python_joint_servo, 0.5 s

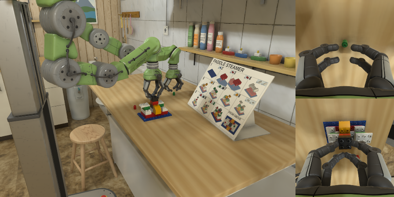R joints -30 -12 75 48 123 144 -35, 453 17 963, 0 0 -100, -99 -13 0, 25, tips 18 -19 145, 18 21 145, -18 4 146, -18 -5 146. L joints 6 53 -6 45 143 113 145, 668 258 885, 0 0 -100, -99 -13 0, 26, tips 18 21 131, 18 -21 130, -18 -21 130, -18 21 131. Torso joints 763. Base. Camera 132 -988 1360, 26 89 -36, 96 -29 -2
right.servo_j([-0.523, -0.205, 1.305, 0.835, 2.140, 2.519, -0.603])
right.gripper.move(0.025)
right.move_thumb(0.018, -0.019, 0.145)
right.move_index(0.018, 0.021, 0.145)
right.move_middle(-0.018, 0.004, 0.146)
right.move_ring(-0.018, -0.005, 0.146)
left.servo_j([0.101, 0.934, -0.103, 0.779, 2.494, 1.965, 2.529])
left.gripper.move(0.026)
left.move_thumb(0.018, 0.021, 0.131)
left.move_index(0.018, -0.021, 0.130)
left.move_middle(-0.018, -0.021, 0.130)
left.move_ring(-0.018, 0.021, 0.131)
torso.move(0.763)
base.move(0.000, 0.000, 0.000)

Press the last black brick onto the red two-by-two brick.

right.servo_j([-0.521, -0.218, 1.317, 0.839, 2.139, 2.528, -0.609])
right.gripper.move(0.031)
right.move_thumb(0.018, -0.023, 0.145)
right.move_index(0.018, 0.025, 0.145)
right.move_middle(-0.018, 0.007, 0.146)
right.move_ring(-0.018, -0.009, 0.146)
left.servo_j([0.101, 0.960, -0.138, 0.716, 2.545, 1.864, 2.580])
left.gripper.move(0.013)
left.move_thumb(0.018, 0.015, 0.131)
left.move_index(0.018, -0.014, 0.130)
left.move_middle(-0.018, -0.012, 0.130)
left.move_ring(-0.018, 0.012, 0.131)
